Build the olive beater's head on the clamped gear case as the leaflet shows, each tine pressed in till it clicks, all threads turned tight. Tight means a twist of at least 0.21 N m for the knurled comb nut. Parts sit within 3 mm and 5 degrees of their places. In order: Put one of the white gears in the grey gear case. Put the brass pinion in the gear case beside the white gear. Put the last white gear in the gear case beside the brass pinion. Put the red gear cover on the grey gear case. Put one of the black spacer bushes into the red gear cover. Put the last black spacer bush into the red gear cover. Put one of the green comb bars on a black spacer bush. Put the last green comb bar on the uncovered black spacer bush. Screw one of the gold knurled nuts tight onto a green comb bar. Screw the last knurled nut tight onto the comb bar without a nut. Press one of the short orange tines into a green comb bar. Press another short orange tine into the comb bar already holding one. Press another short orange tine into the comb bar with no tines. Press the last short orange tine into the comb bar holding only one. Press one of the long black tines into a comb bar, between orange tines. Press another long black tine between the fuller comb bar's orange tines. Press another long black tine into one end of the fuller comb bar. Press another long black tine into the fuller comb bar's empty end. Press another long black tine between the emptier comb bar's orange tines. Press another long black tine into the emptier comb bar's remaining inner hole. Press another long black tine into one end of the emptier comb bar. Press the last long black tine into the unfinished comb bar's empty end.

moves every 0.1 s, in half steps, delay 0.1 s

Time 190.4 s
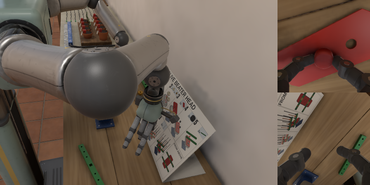C536 R519631373500600500446500416041t500470645i523599633m500529646r477603629e490538309 L485679504500600499496499400024t500521643i523404635m500480645r477404635e442565549

L497484501i500505504r500505504
L497464497i500504503r500504503
L499440482500502500500i500505503r500505503
L501424465i500503502r500503502
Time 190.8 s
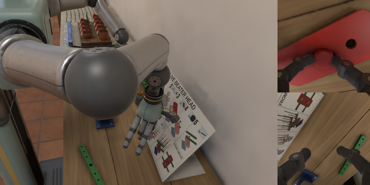C536 R519631373500600500446500416041t500470645i523599633m500529646r477603629e490538309 L484674504500600499496499400023t500521643i523410639m500480645r477410639e442563550

L505418447500506500500
L504420438500508500500i500502501r500502501
L505420432500510500500e536444466
L503420431500512500500e535442461
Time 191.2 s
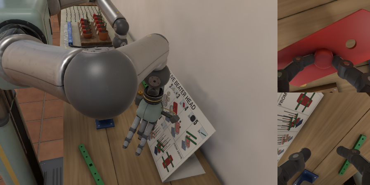C536 R519631373500600500446500416041t500470645i523599633m500529646r477603629e490538309 L485657492500600499491499400023t500521643i523413641m500480645r477413641e445554547

L502422433500512500500i500502501r500502501e534452459
L503420431500512500500e532446455
L504426429500512500500e532442449
L504432425499512502500i500502501r500502501e530434439
